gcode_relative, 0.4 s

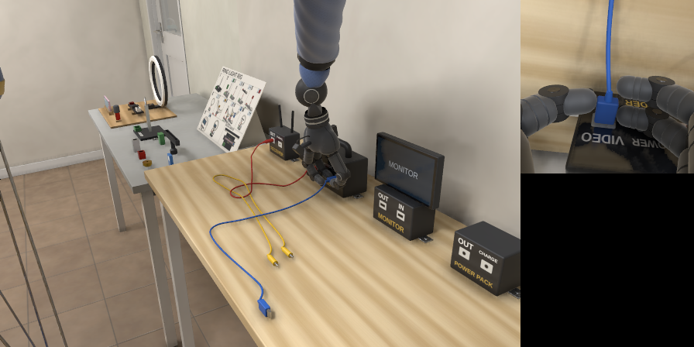R 692 -617 40, 17 -12 -98, 51 86 -2, 17, tips 0 -21 158, 15 17 159, -15 20 160. Base. Camera -352 -1015 558, 79 46 -40, 48 -87 -5

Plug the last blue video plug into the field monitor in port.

G91 G1 X-2.1 Y1.5 Z7.4 A0.0 B0.0 C0.0 S29.3
M100 (thumb) 0.0 -0.8 0.0
M100 (index) 0.0 0.3 -0.3
M100 (middle) 0.0 0.6 0.0
